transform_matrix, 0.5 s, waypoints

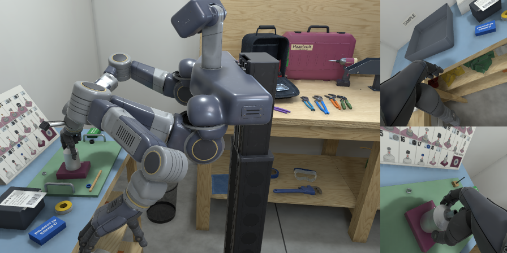R 547 -151 105, 0 0 -100, 53 -85 0, 58, tips 15 10 124, 24 83 125, 6 83 126, -10 41 62, -22 40 56. L 295 408 182, 0 0 -100, -100 0 0, 96, tips 15 12 123, 21 -106 124, 4 -106 125, -13 -107 122, -28 -104 102. Base. Camera 180 924 699, -8 -90 -42, -100 9 1
right matrix: 0.851 0.525 -0.001 0.547 0.525 -0.851 -0.004 -0.151 -0.003 0.002 -1.000 0.105; gripper: 0.058; thumb: 0.015 0.010 0.124; index: 0.024 0.083 0.125; middle: 0.006 0.083 0.126; ring: -0.010 0.041 0.062; little: -0.022 0.040 0.056
left matrix: 0.000 -1.000 -0.002 0.295 -1.000 0.000 0.000 0.408 0.000 0.002 -1.000 0.182; gripper: 0.096; thumb: 0.015 0.012 0.123; index: 0.021 -0.106 0.124; middle: 0.004 -0.106 0.125; ring: -0.013 -0.107 0.122; little: -0.028 -0.104 0.102
base: 0.000 0.000 0.000

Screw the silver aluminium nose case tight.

right matrix: -0.030 1.000 -0.003 0.547 1.000 0.030 -0.002 -0.153 -0.002 -0.003 -1.000 0.105; thumb: 0.015 0.011 0.124; ring: -0.010 0.041 0.065; little: -0.021 0.040 0.059
left matrix: 0.000 -1.000 -0.001 0.296 -1.000 0.000 0.001 0.407 -0.001 0.001 -1.000 0.183
